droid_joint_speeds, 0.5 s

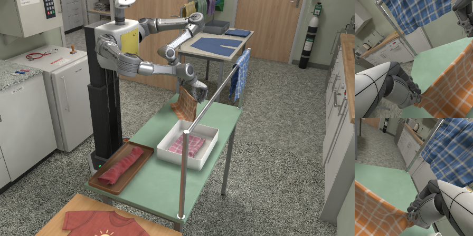R joints 80 59 -88 111 67 -40 36, 664 -127 999, -2 -1 -100, 72 70 -3, 0, tips 17 40 134, 24 54 136, 6 53 133, -12 51 131. L joints 97 37 -102 138 63 -96 156, 489 50 999, -2 -1 -100, -85 -53 3, 0, tips 17 -39 135, 25 -53 135, 7 -52 136, -11 -51 132. Torso joints 765. Base. Camera 1168 -1698 1847, -32 80 -51, 92 40 4

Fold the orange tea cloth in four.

[0.00, -0.32, -0.09, -0.37, 0.08, 0.02, -0.12, 1.00, 0.000, 0.000, 0.000, 0.000, 0.000, 0.000, 0.000, 0.000, 0.000, 0.000, 0.000, 0.000, -0.21, 0.14, -0.12, -0.16, -0.27, 0.19, -0.17, 1.00, 0.000, 0.000, 0.000, 0.000, 0.000, 0.000, 0.000, 0.000, 0.000, 0.000, 0.000, 0.000, -0.003, 0.000, 0.000, 0.000]
